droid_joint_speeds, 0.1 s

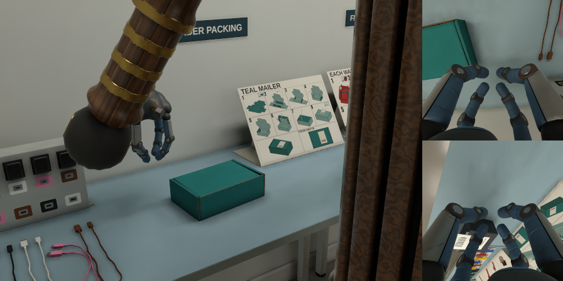R joints 74 -24 -26 129 5 -95 -35, 402 -412 142, 33 0 -94, 91 -26 32, 33, tips 0 -26 179, 27 0 179, 0 26 179, -27 0 179. L joints 59 33 -83 107 34 -107 -15, 591 216 186, 1 0 -100, -64 77 -1, 27, tips 0 24 179, 24 0 179, 0 -23 179, -23 0 179. Torso joints 572. Base. Camera -405 577 590, 82 -46 -34, -50 -87 -4

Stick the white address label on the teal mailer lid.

[0.43, 0.25, 0.23, -0.15, 0.54, -0.09, 0.38, 0.83, 0.000, 0.000, 0.000, 0.000, 0.000, 0.000, 0.000, 0.000, 0.000, 0.000, 0.000, 0.000, 0.20, -0.15, -0.08, 0.10, -0.15, -0.03, 0.17, 0.86, 0.000, 0.000, 0.000, 0.000, 0.000, 0.000, 0.000, 0.000, 0.000, 0.000, 0.000, 0.000, 0.012, 0.000, 0.000, 0.00]
